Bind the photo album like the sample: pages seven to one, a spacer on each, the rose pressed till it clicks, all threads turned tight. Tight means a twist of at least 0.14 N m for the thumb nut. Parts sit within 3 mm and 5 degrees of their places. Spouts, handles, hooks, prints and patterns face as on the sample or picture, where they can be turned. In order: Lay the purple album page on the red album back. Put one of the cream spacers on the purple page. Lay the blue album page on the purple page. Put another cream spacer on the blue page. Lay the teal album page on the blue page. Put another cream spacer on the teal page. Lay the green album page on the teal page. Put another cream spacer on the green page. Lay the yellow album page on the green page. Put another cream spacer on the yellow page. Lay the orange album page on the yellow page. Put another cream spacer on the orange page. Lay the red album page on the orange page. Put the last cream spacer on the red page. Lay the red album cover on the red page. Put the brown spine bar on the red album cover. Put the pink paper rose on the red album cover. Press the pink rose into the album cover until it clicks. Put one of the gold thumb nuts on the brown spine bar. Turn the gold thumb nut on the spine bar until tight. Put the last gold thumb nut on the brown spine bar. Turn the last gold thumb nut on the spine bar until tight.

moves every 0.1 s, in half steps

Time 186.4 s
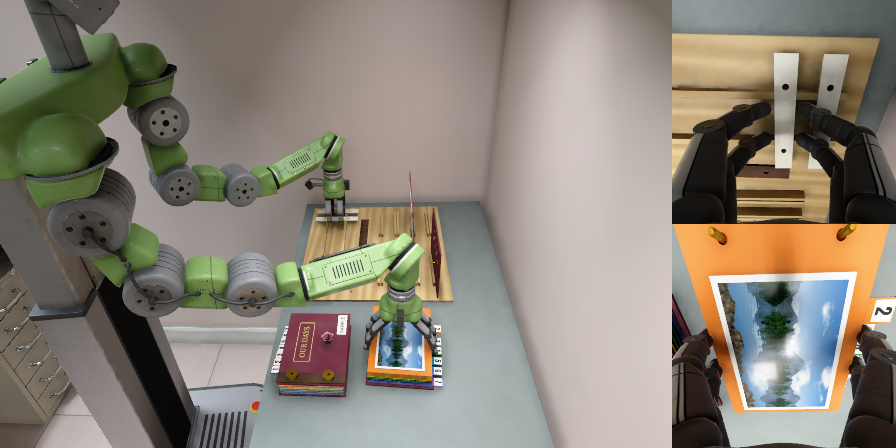C535 R526718437499600498599500486126t518425645i518577645m482577645r482424646e450653421 L489719572500600500509500600026t519522646i518479646m482479647r482522647e425659528

L498498499
hold
Rt500512504i500481506m500483505r500517505 Lt500499500i500501500m500502500r500498500
Rt500505502i500492503m500493503r500507503 Lt500495500i500504500m500505500r500495500
Rt500499500i500501500m500501500r500499500
Rt500499500i500501499m500501499 Lt500495500i500504500m500505500r500495500
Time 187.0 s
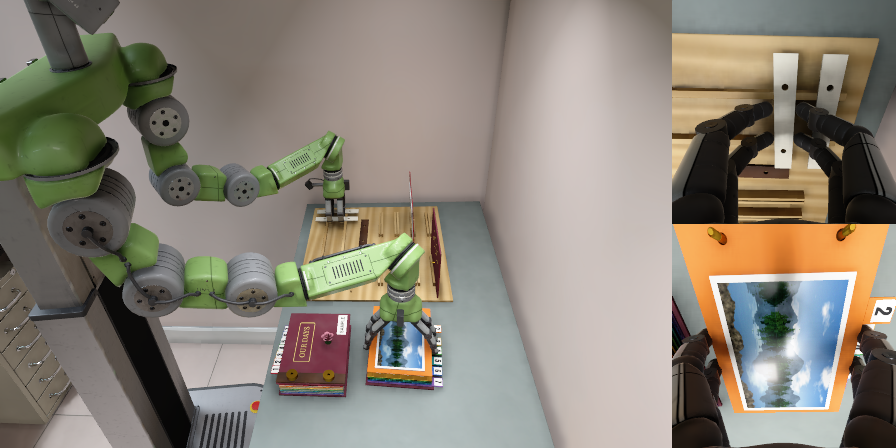C535 R526718437499600498599500486126t518424645i518578644m482579644r482423645e450653421 L489719572500600500509500600020t519518646i518481646m482482647r482518647e425659528

Rt500499500i500502499m500501499r500499499 Lt500495500i500504500m500505500r500495500
Rt500499500i500502499m500502499r500499499 Lt500495500i500504500m500501500r500498500
Rt500496497i500504497m500504497r500496497 Lt500499500i500501500m500501500
Rt500490493i500510493m500510493r500490493 Lt500497498i500505498m500507497r500494497
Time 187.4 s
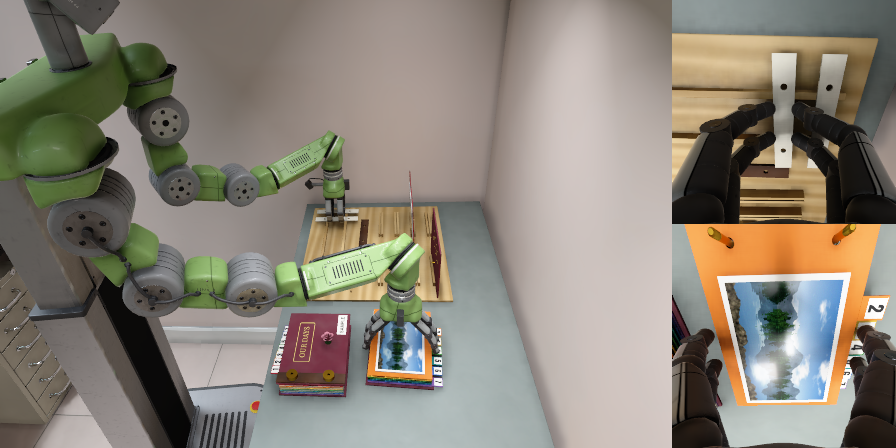C535 R526718437499600498599500486126t518421644i518581643m482581643r482421644e451653421 L489719572500600500509500600015t519515647i518483647m482483647r482516647e425659528

Rt500490493m500508494 Lt500495497i500509496m500511496r500490496
Ri500505497m500505497 Lt500495498m500510496
Rr500497498 Lt500496499i500506498
Lt500498499i500506498m500508497r500492497
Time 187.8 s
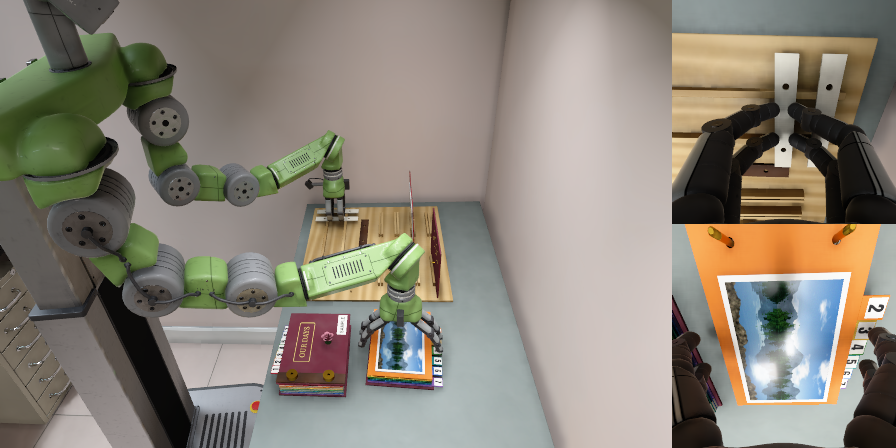C535 R526718437499600498599500486126t518412637i518588638m482588638r482412638e451653421 L489719572500600500509500600007t519511645i518488645m482488645r482513645e425659528

Rt500501500 Lt500498499
Rt500501501
hold
R498492499
R498484499
R497474497 L498496499
R494466494 L499488497
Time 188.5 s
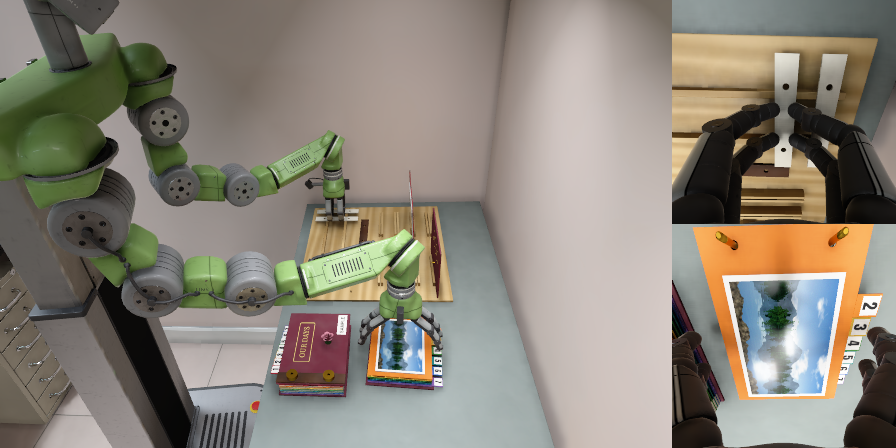C535 R525715437499600498599500486126t518412638i518588638m482588638r482412638e450652421 L489719572500600500509500600007t519511645i518488645m482488645r482513646e425659528

R487460483 L500472494
R477460468 L501458485
R463466450 L506452470
R453474436 L513450452
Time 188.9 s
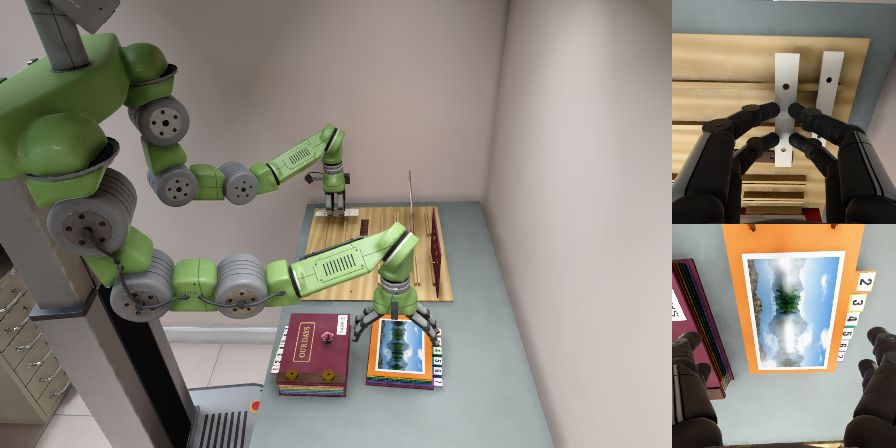C535 R521707431500600498599500486126t518412638i518588638m482588638r482412638e445652418 L490712569500600500509500600007t519511645i518488645m482488645r482513646e425657527

R446482425502500501500 L520458433
R441486421e449522469 L524474415
R440488419502500501500e449522471 L528486404498502499500
R442488420e451512472 L532494399
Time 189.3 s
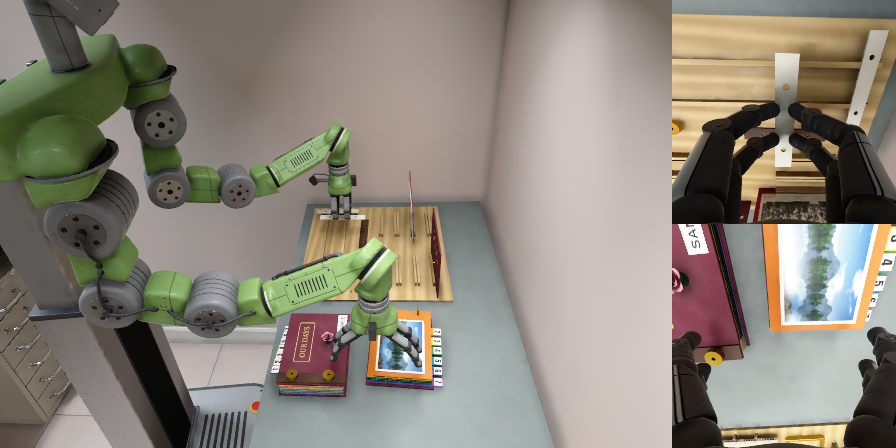C535 R509703414501600499599499486126t518412638i518588638m482588638r482412638e433656411 L495705551500600500509500600007t519511645i518488645m482488645r482513646e425656521

R447490428e457502478 L532498399e506502483
R453492441 L530500400499502502500e518508473
R465494456 L531500401e521506471
R479496471 L532500399e521500471
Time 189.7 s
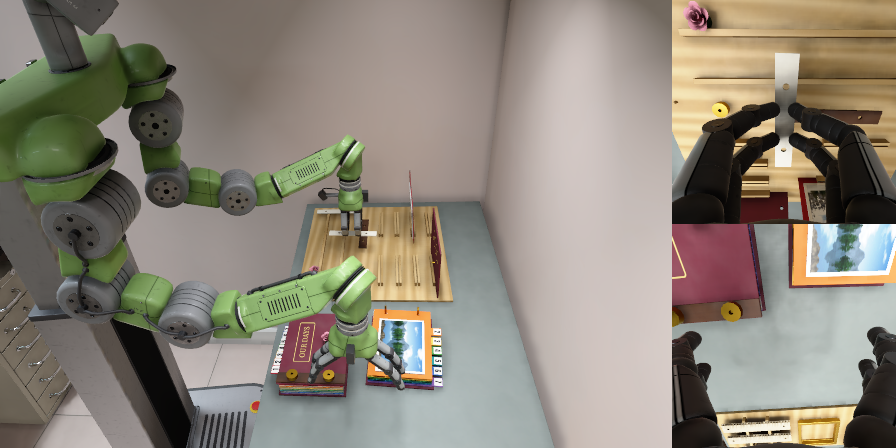C535 R499702401501600500599499486126t518412638i518588638m482588638r482412638e424658407 L502705529500600501511499599007t519511645i518488645m482488645r482513646e428657514

R488496485502500501500 L532498399
L532498399499502497500
R498500499 L530498400
L530498400498502499500
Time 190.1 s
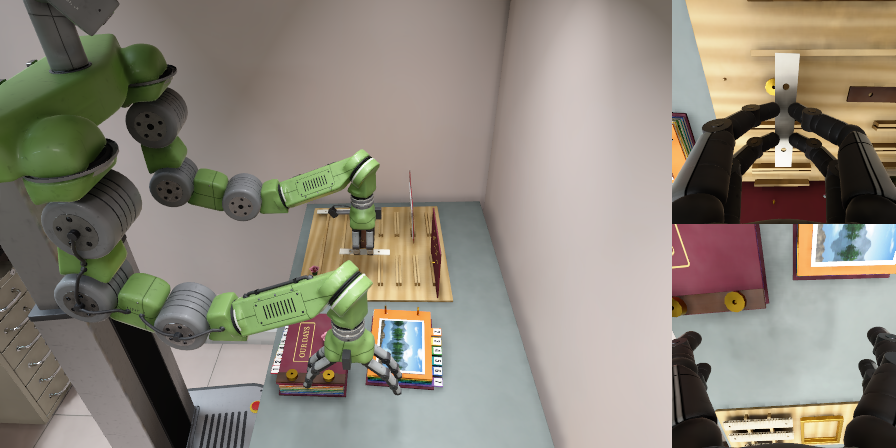C535 R498701399500600501599500486126t518412638i518588638m482588638r482412638e423657406 L510705507500600501511499599007t519511645i518488645m482488645r482513646e434657507

L532498399
L532498399498502499500
L530498400
L530498400
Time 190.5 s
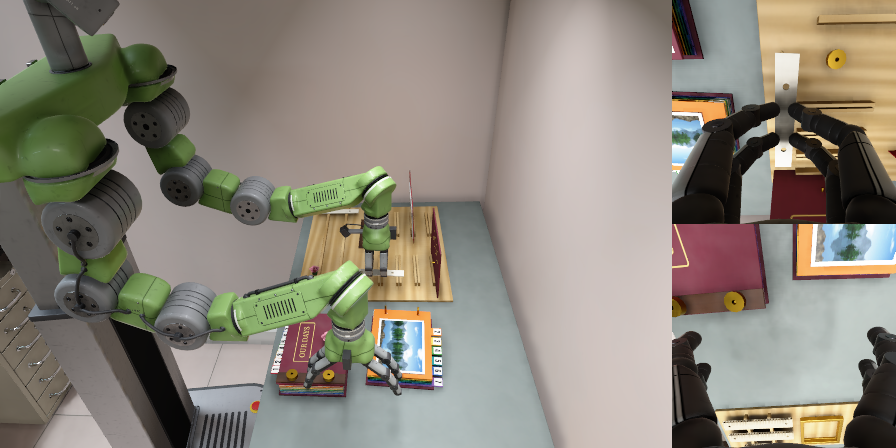C535 R498701399500600500599500486126t518412638i518588638m482588638r482412638e423657406 L517705484499600501513499599007t519511645i518488645m482488645r482513646e442654498

L531498401
L531498401499502497500
L528498410
L523498423498502499500
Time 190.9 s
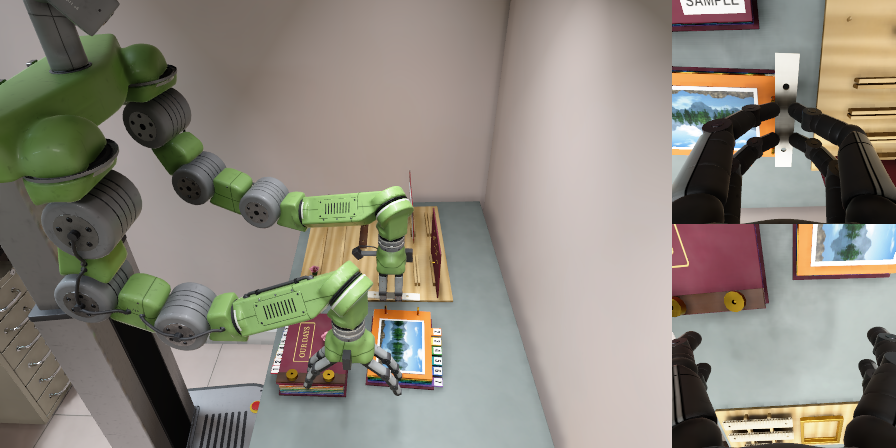C535 R498701399500600500599500486126t518412638i518588638m482588638r482412638e423657406 L524705463500600501514499599007t519511645i518488645m482488645r482513646e451649488

L518498445
L511498464
L504498484
hold
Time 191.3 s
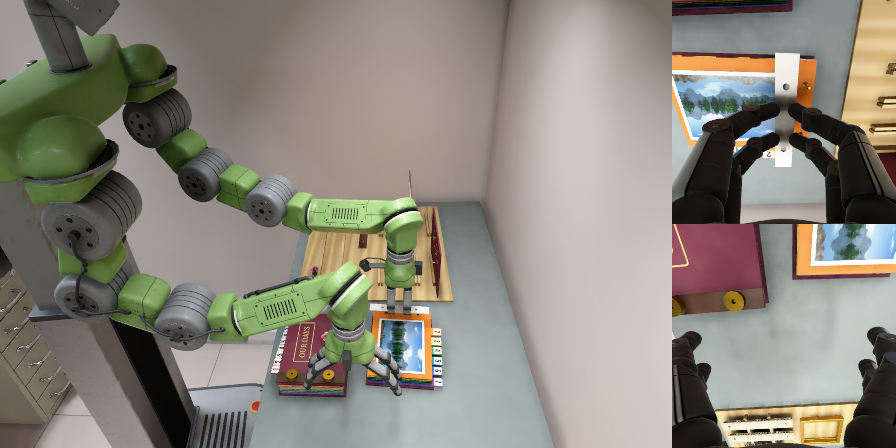C535 R498701399500600501599500486126t518412638i518588638m482588638r482412638e423657406 L527705453499600500514500599007t519511645i518488645m482488645r482513646e455644482

hold
L499498504
L499498502
hold
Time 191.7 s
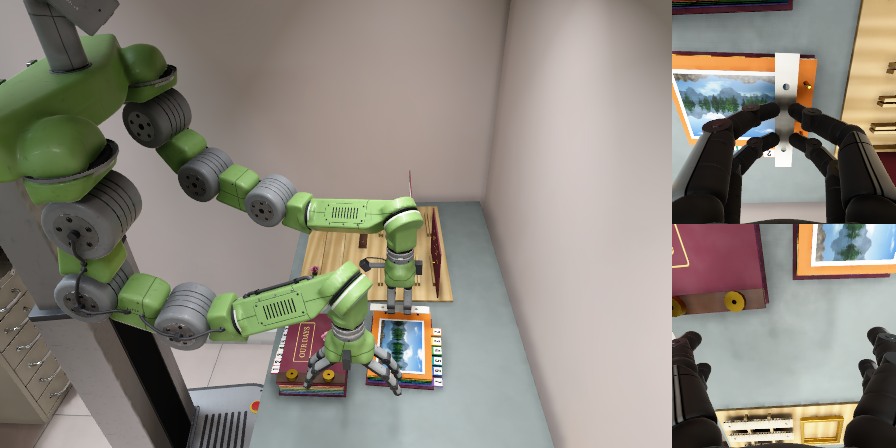C535 R498701399500600501599500486126t518412638i518588638m482588638r482412638e423657406 L527705453500600500514500599007t519511645i518488645m482488645r482513646e455644482

R499498504
hold
hold
hold
L499500508
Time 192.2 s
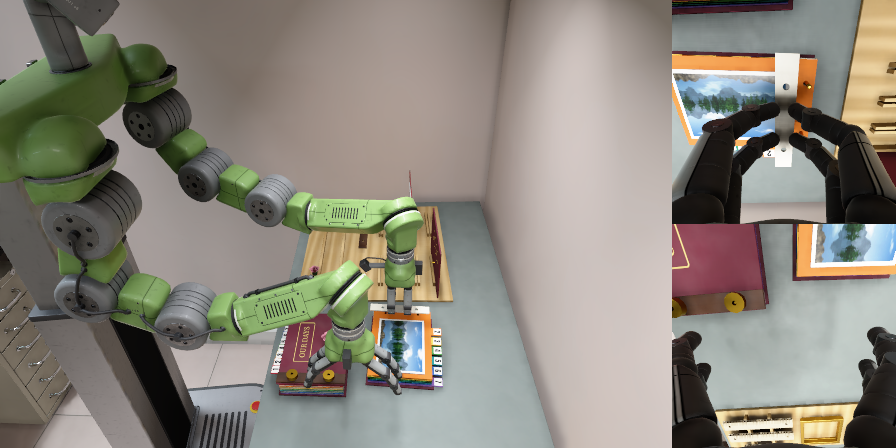C535 R498701399500600501599500486126t518412638i518588638m482588638r482412638e423657406 L527705453500600500514500599007t519511645i518488645m482488645r482513646e455645482

L503502516501500498500
L503504520
L505506523
L505508523
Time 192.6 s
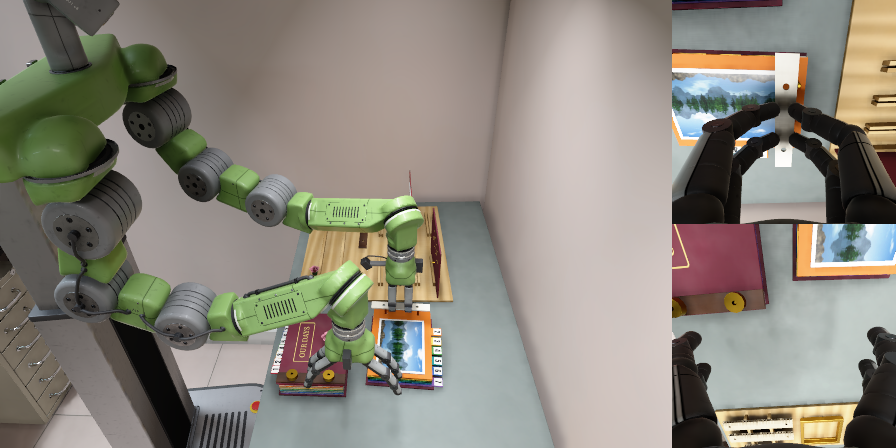C535 R498701399500600501599500486126t518412638i518588638m482588638r482412638e423657406 L528707457500600500514500599007t519511645i518488645m482488645r482513646e455645484

L504508518
L500506511
L500504506501498498500
L499504504
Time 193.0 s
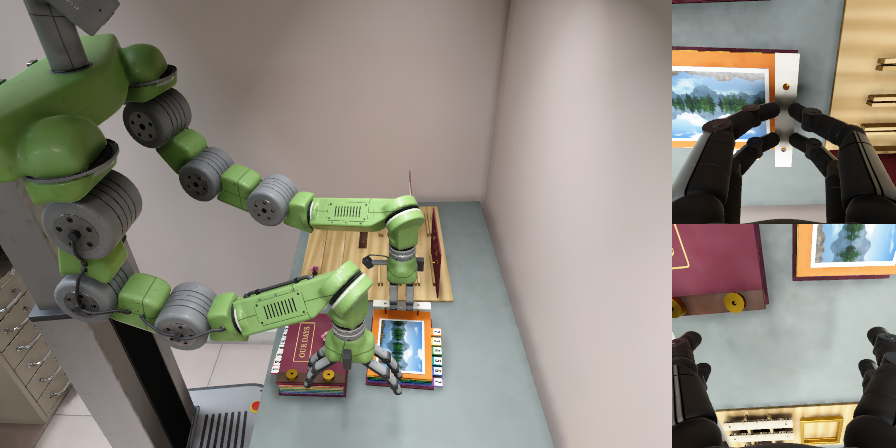C535 R498701399500600501599500486126t518412638i518588638m482588638r482412638e423657406 L529708460501600501513499599007t519511645i518488645m482488645r482513646e456646485

L497506501
L497506501
L497508501
L497516501
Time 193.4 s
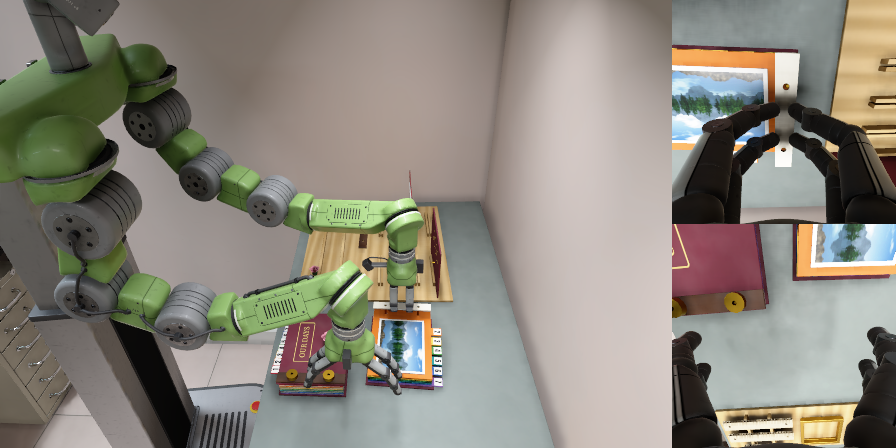C535 R498701399500600501599500486126t518412638i518588638m482588638r482412638e423657406 L529710460501600501513499599007t519511645i518488645m482488645r482514646e455647485

L497522501
L497514501
hold
hold
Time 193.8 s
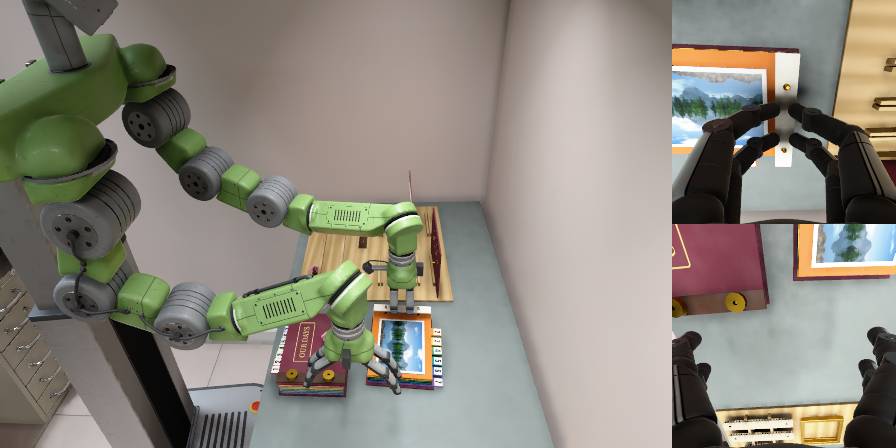C535 R497701399500600501599500486126t518412638i518588638m482588638r482412638e423657406 L529712460502600501513499599007t519511645i518488645m482488645r482514646e456647485

L496506501
L496500501
L495490502
L495478502
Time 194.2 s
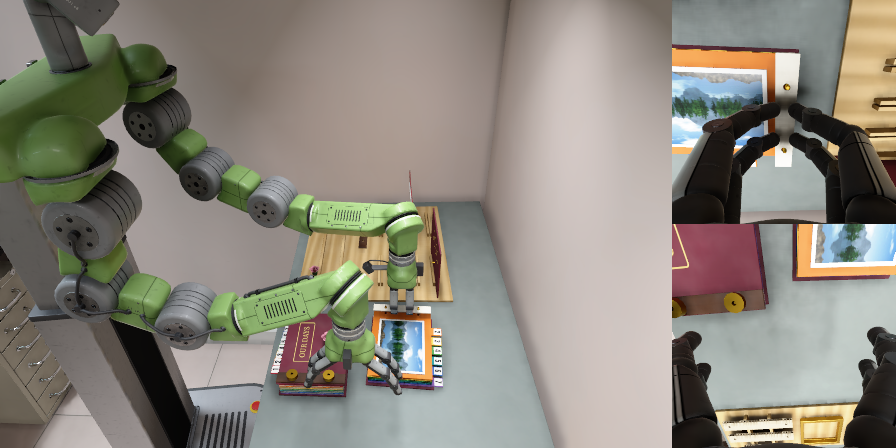C535 R498701399500600501599500486126t518412638i518588638m482588638r482412638e423657406 L529712460501600501513499599007t519511645i518488645m482488645r482514646e455647485

R496498501 L497470501
L497470501
L497476501
L497486501
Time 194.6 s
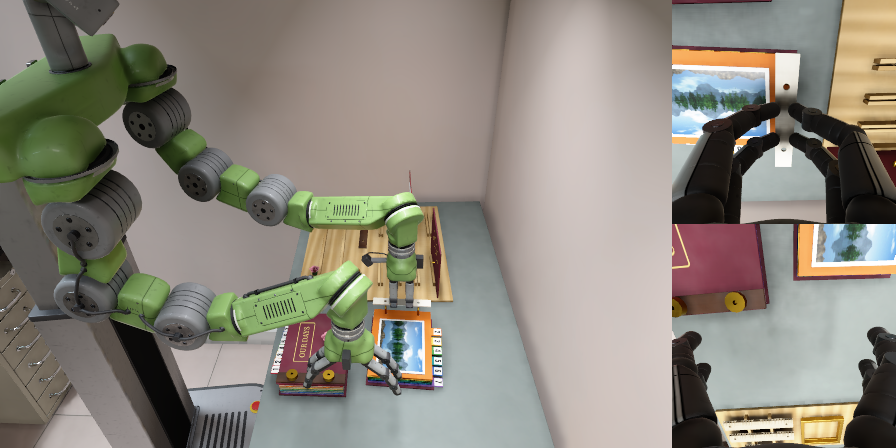C535 R497701399500600501599500486126t518412638i518588638m482588638r482412638e423657406 L529706460501600501513499599007t519511645i518488645m482488645r482514646e455646485

L496494494
L493496485499502502500
L492498482
L492498480
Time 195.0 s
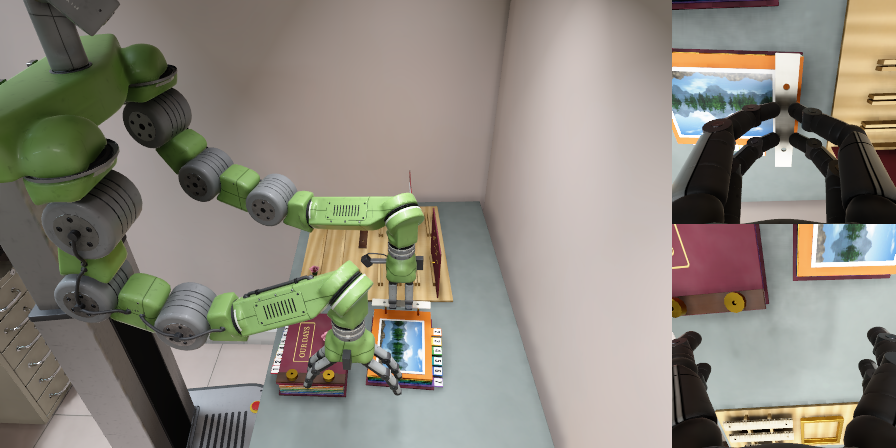C535 R498701399500600501599500486126t518412638i518588638m482588638r482412638e423657406 L528705457500600501514499599007t519511645i518488645m482488645r482514646e455645484

L492498482
L491498484
hold
L496498499
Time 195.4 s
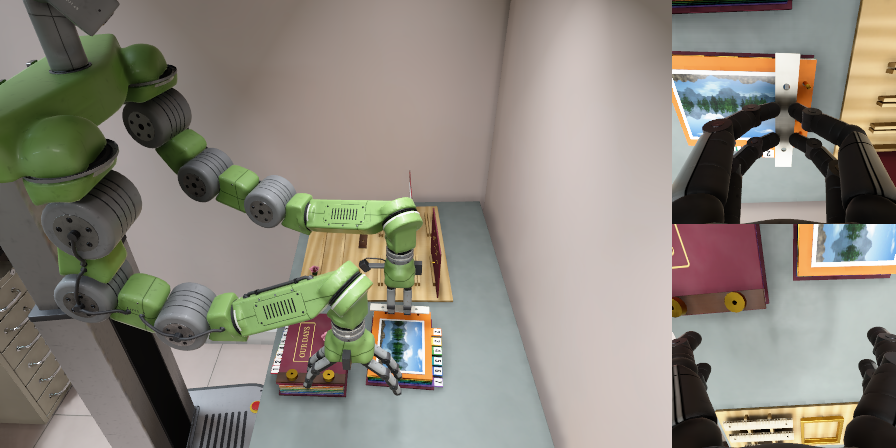C535 R498701399500600501599500486126t518412638i518588638m482588638r482412638e423657406 L527705453500600501514499599007t519511645i518488645m482488645r482514646e455645482

hold
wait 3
L499498504
L498498506
hold
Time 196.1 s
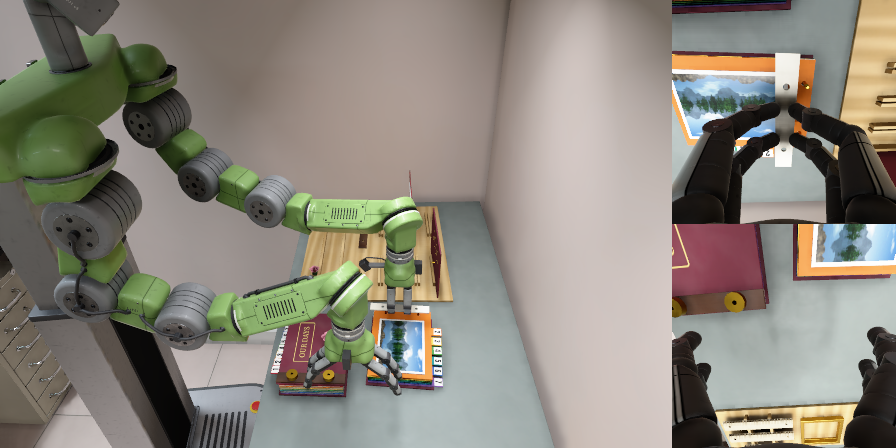C535 R498701399500600501599500486126t518412638i518588638m482588638r482412638e423657406 L527705454500600501514499599007t519511645i518488645m482488645r482514646e455645483

hold
hold
L499500508
L501502515
L504506518
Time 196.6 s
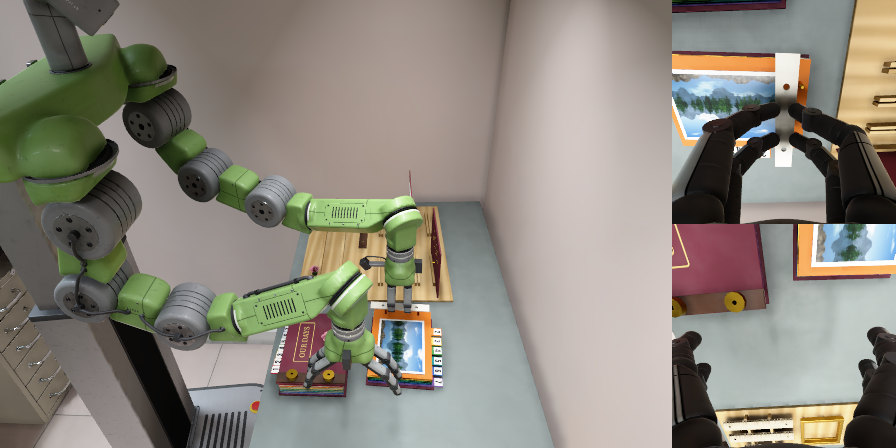C535 R498701399500600501599500486126t518412638i518588638m482588638r482412638e423657406 L527706456500600501514499599007t519511645i518488645m482488645r482514646e455645483

L505508521501498498500
L505508523
L503508520501500498500
L500506511
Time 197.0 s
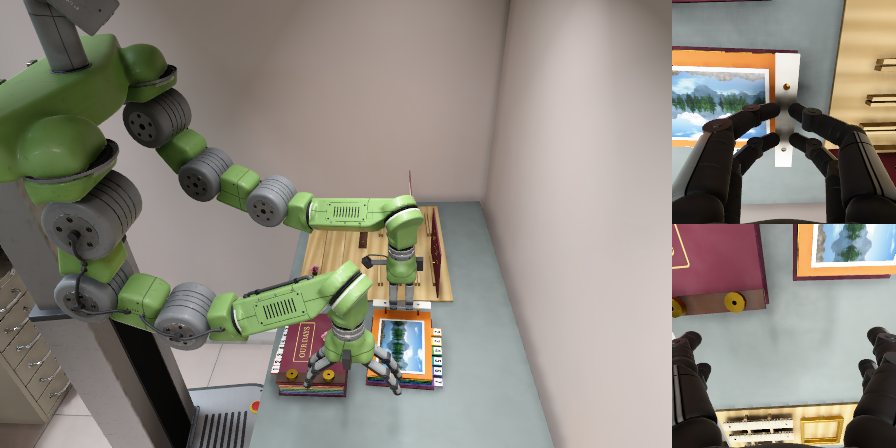C535 R498701399500600501599500486126t518412638i518588638m482588638r482412638e423657406 L529708460501600501514499599007t519511645i518488645m482488645r482514646e455647485

L498504506
L499504504
L497506501
L497508501
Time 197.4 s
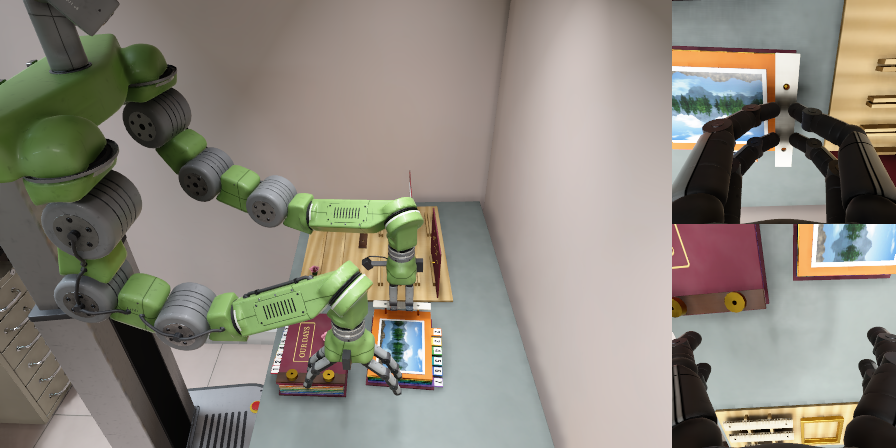C535 R498701399500600501599500486126t518412638i518588638m482588638r482412638e423657406 L529709460501600501513499599007t519511645i518488645m482488645r482514646e455647486

L497510501
L497516501
L497520501
L497514501
